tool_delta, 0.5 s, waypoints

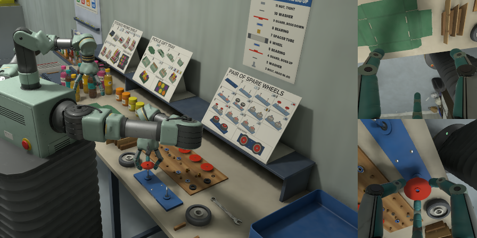R -98 845 1200, 0 100 0, -91 0 42, 56, tips 0 -35 146, 32 18 146, -31 18 147. L -421 673 1599, 0 100 0, 84 0 -54, 142, tips 0 82 147, 71 -41 147, -71 -41 147. Base. Camera 923, 2 46 89, 100 -4 0

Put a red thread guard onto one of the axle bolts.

R500500506500500500485t500505499i493496498m508495498 L500500500 B500500500
